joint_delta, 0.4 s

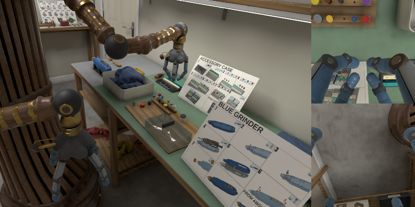R joints 86 37 -104 118 37 -104 -58, 503 -304 56, 0 0 -100, 0 100 0, 195, tips 0 -110 179, 109 0 179, 0 109 179, -109 0 179. L joints -27 58 85 98 -59 -98 -60, 632 472 153, 0 1 -100, -99 -13 0, 27, tips 0 23 179, 24 0 179, 0 -23 179, -23 0 178. Torso joints 456. Base. Camera 903 -734 663, -26 83 -50, 94 34 7

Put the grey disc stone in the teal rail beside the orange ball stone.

R500500500500500500500500 L399501525504502514582499i500500500m500500500r500500500 B500500500
